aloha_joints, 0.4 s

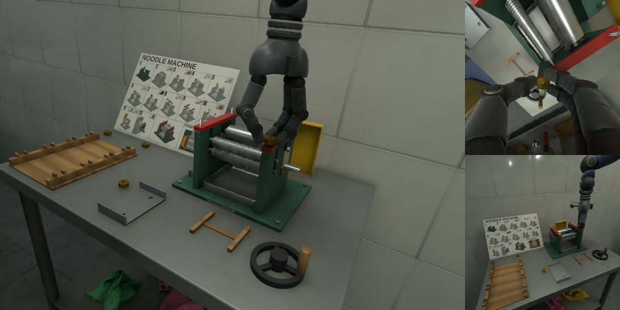R joints 94 74 -116 109 -68 -6 -167, 598 -557 999, 0 1 -100, 36 -93 -1, 13, tips 0 -20 176, 15 11 178, -15 18 177. Torso joints 921. Camera 60 -482 1193, 91 -1 -42, 3 -100 8
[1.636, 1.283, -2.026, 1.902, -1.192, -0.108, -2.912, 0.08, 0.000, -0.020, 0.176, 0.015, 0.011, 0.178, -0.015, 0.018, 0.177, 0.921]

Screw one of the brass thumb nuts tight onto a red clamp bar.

[1.595, 1.288, -1.978, 1.898, -1.205, -0.117, -2.302, 0.00, 0.000, -0.013, 0.173, 0.015, 0.007, 0.176, -0.015, 0.012, 0.175, 0.921]
